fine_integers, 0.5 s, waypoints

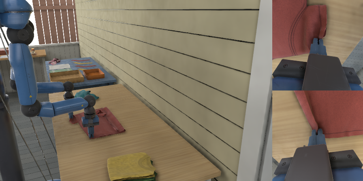R 366 -141 16, -4 0 -100, 100 1 -4, 4. L 286 175 24, -3 0 -100, -100 -1 3, 2. Base. Camera 158 -1468 753, 34 88 -33, 93 -37 -3
36587,-14113,1620,-21871,-22117,381,387,28604,17519,2382,22183,-21907,-378,247,0,0,0

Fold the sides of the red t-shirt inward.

38244,-14062,2867,-21277,-21528,1623,219,32946,17551,5773,21790,-21473,-1256,8,1,6,-2
